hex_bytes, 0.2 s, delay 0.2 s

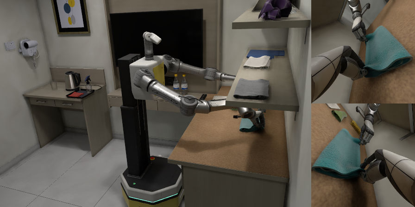R 629 842 1630, 40 91 3, 56 -28 78, 0, tips 18 49 132, 27 66 137, 5 47 133, -11 52 131. L 717 842 1851, 26 91 -31, 15 28 95, 0, tips 18 -46 133, 20 -63 136, 5 -49 133, -11 -51 132. Base. Camera 887, -2 36 93, 100 7 0

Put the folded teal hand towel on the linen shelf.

800800800800800800FE88008008008008008008008008008008008008017FC7F6800800800FFF800800800800800800800800800800800800800800800
